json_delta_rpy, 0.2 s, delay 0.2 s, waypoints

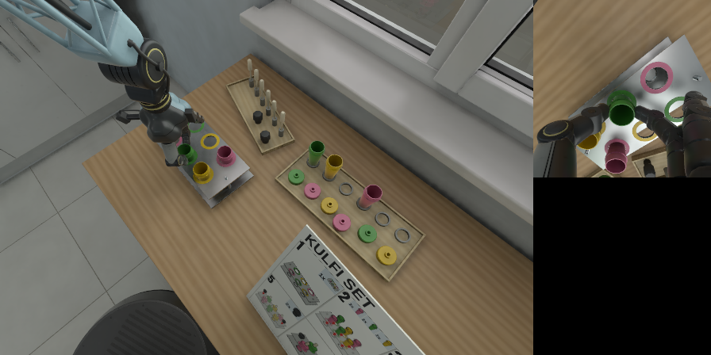R 666 16 95, 0 -1 -100, 91 41 0, 33, tips 0 -30 176, 30 102 174, 0 27 178, -30 102 174. Base. Camera 422 -352 689, 39 20 -90, 43 -90 -2

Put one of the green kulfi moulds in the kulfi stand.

{"arm": {"position": {"x": 0.1, "y": 0.0, "z": -0.9}, "rotation": {"roll": 0.7, "pitch": 0.2, "yaw": 0.0}, "grip": 0.24, "thumb": {"thumb_x": 0.0, "thumb_y": -2.1, "thumb_z": 0.1}, "index": {"index_x": 0.0, "index_y": -0.2, "index_z": -0.5}, "middle": {"middle_x": 0.0, "middle_y": 0.7, "middle_z": 0.0}, "ring": {"ring_x": 0.0, "ring_y": -0.2, "ring_z": -0.5}}}
